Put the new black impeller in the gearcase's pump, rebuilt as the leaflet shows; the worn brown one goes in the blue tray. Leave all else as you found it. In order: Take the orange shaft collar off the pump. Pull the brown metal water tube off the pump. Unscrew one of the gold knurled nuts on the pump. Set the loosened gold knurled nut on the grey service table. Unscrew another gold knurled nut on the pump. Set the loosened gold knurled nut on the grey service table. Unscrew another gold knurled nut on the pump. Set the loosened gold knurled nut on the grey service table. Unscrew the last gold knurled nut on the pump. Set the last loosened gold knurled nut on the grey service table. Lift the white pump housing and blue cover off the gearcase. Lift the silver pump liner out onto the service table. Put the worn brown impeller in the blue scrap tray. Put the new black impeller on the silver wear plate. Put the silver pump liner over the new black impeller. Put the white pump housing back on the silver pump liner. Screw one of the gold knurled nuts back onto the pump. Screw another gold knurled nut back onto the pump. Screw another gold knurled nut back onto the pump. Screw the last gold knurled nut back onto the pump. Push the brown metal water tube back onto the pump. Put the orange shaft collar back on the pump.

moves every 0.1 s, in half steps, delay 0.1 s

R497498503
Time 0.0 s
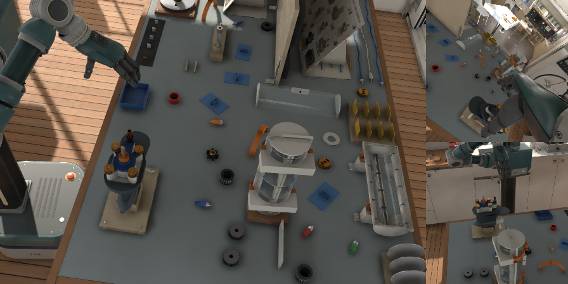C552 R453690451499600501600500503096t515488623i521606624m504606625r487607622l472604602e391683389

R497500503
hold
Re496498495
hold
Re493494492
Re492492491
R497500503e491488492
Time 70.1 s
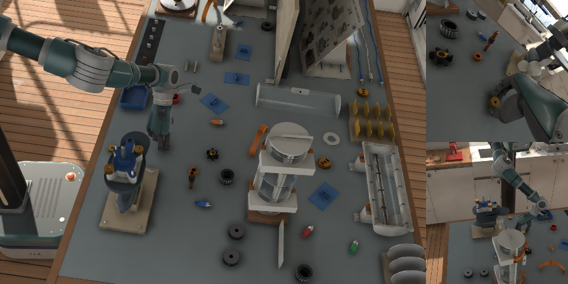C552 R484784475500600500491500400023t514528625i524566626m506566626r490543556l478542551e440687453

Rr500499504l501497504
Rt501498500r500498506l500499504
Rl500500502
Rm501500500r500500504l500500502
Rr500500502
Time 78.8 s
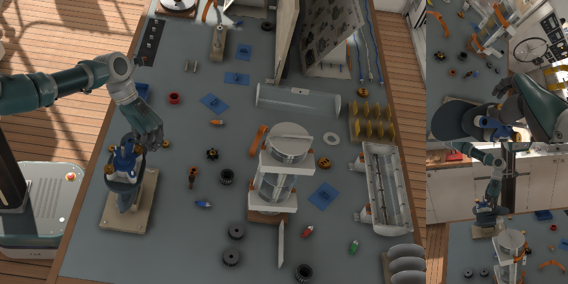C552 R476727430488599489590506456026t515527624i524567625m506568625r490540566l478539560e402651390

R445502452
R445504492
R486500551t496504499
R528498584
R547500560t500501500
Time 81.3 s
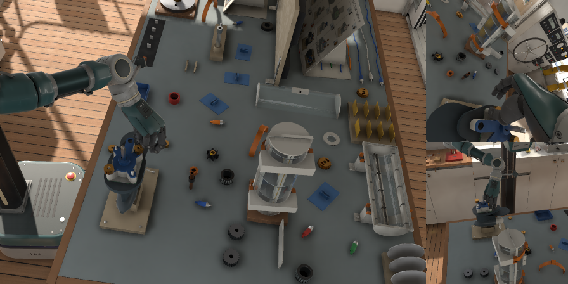C552 R476727427489599489590506457027t519526625i524567625m506568625r490540566l478539560e399652388

R485504468t488505500
Rt493507499
Rt497502499
Rt497501499
Rt500499500
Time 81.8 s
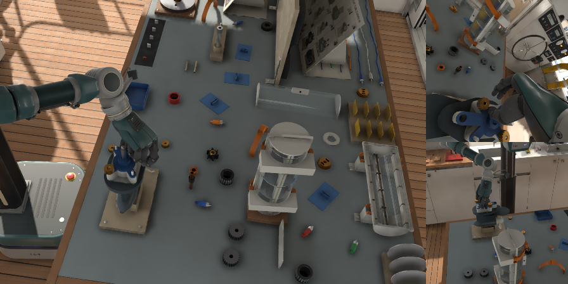C552 R473727418489599489590506456025t514527624i524567625m506567625r490540566l478539560e393653385

R495496504
hold
R498496504t501500500
hold
hold
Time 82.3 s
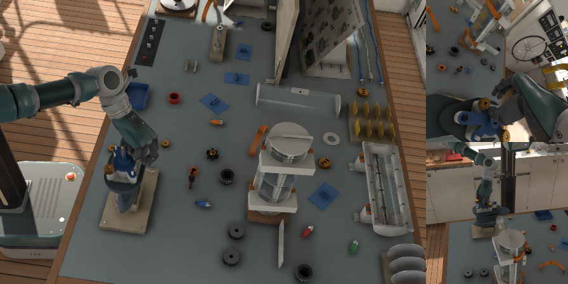C552 R472727419489599489590505456026t514526624i524567625m506567625r490540566l478539560e393653385

hold
R471500512
R454500527
R483498557
R524498577
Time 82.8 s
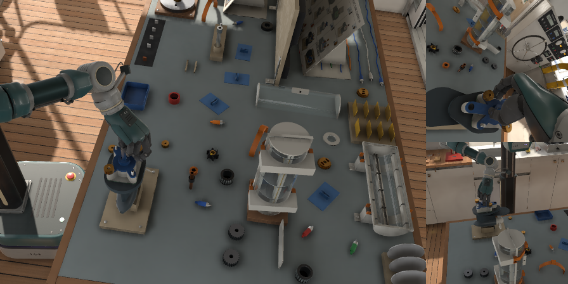C552 R467727422489599489590505456028t515526624i524570626m506567625r490541567l478539560e391654384

R546500556e562482531
R545498506i500495499
R512496450i500499500
R470498426
R444500453i500501500
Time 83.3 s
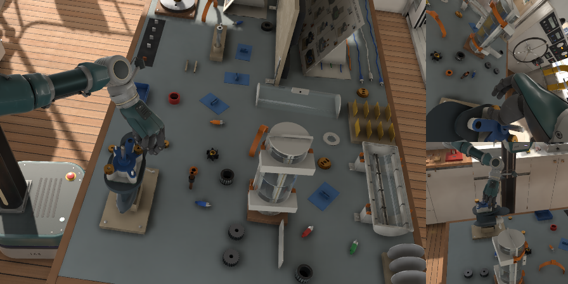C552 R475726426489599489590506457028t523525624i524566625m506568625r490540566l478539560e399651389

R445504495
R486502551t496503500
R527500583t499501500r500499499
R546498558
R543498507i500496500
